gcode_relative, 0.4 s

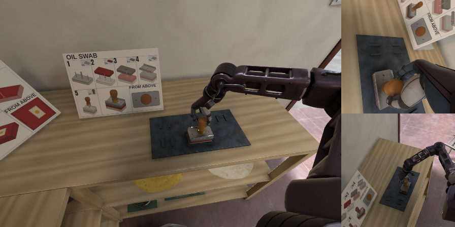R 440 -247 120, -31 -18 -93, 80 48 -36, 34, tips 13 15 104, 20 61 105, 5 62 105, -8 36 47, -18 35 43. Camera 128 -26 542, 66 -20 -72, -29 -96 0

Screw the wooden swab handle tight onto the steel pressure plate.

G91 G1 X-0.1 Y0.3 Z-6.6 A-0.1 B-0.4 C0.0 S19.1
